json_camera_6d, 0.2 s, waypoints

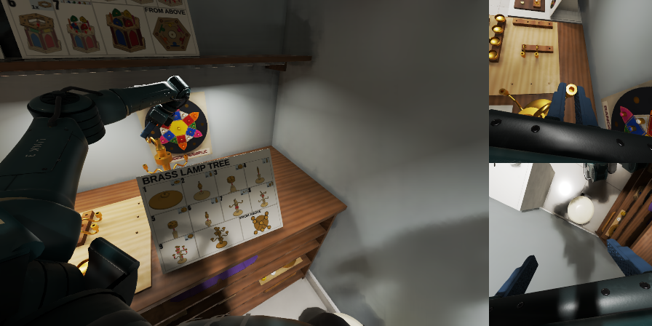R 498 95 107, 0 83 56, -91 -24 35, 110. L -364 -110 601, -70 65 30, -20 -58 79, 15. Base. Head 25 35. Camera 556, 0 -82 -57
{"right": {"position": [0.498, 0.095, 0.107], "rotation": [-0.423, 0.509, -0.750, -0.906, -0.241, 0.347], "gripper": 0.110}, "left": {"position": [-0.364, -0.110, 0.601], "rotation": [-0.685, -0.494, -0.535, -0.201, -0.578, 0.791], "gripper": 0.015}, "base": [0.000, 0.000, 0.000], "head": [0.437, 0.612]}

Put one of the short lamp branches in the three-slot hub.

{"right": {"position": [0.498, 0.095, 0.106], "rotation": [-0.423, 0.509, -0.750, -0.906, -0.242, 0.347], "gripper": 0.110}, "left": {"position": [-0.363, -0.110, 0.601], "rotation": [-0.687, -0.494, -0.532, -0.200, -0.576, 0.793], "gripper": 0.000}, "base": [0.000, 0.000, 0.000], "head": [0.434, 0.612]}
